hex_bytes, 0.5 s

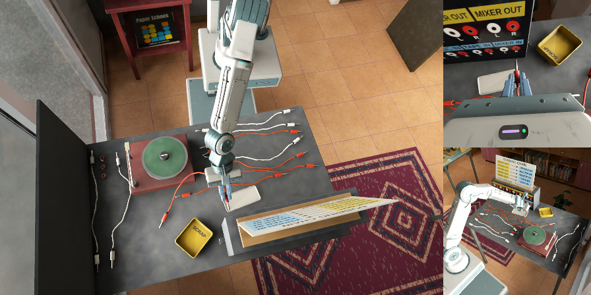R 62 936 203, 14 82 -56, -97 1 -23, 11. Camera 1020, 5 93 38, 100 -5 0

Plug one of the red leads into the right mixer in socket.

8137F786E800800800FFF
